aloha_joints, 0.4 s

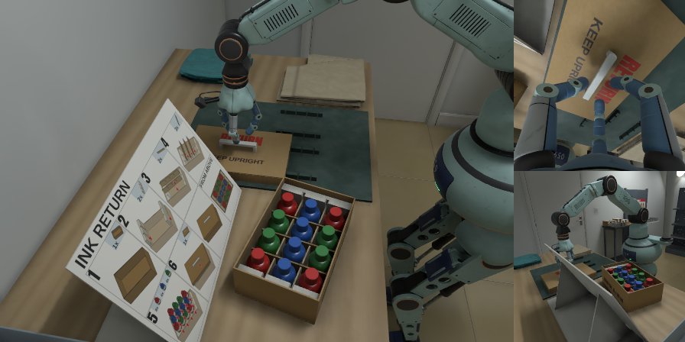R joints -3 47 70 -1 57 94, 612 36 92, 0 0 -100, 0 -100 0, 38, tips 0 -27 146, 23 13 146, -23 14 147. Torso joints 297. Base. Camera 418 824 732, 13 -71 -69, -98 -17 -1
[-0.059, 0.813, 1.226, -0.012, 0.993, 1.639, 0.27, 0.000, -0.027, 0.146, 0.023, 0.013, 0.146, -0.023, 0.014, 0.147, 0.297, 0.000, 0.000, 0.000]

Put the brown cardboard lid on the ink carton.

[-0.059, 0.855, 1.230, -0.013, 0.946, 1.639, 0.13, 0.000, -0.018, 0.146, 0.015, 0.009, 0.145, -0.013, 0.007, 0.145, 0.297, 0.000, 0.000, 0.000]
